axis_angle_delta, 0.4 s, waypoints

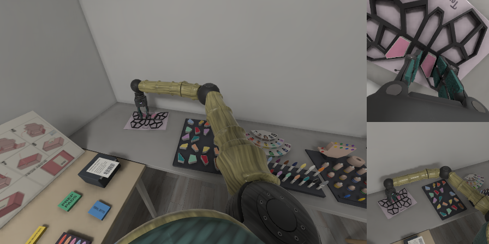R 922 -303 836, 0 1 -100, 43 90 0, 38. Base. Head -39 39. Camera 118 -54 1388, 61 -49 -62, -62 -78 0

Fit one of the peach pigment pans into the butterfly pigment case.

position: -3.8 -1.0 3.2; rotation: 0.13 0.22 -0.97 5.9; gripper: 5.6
base: 0.0 0.0 0.0
head: 0.1 0.0
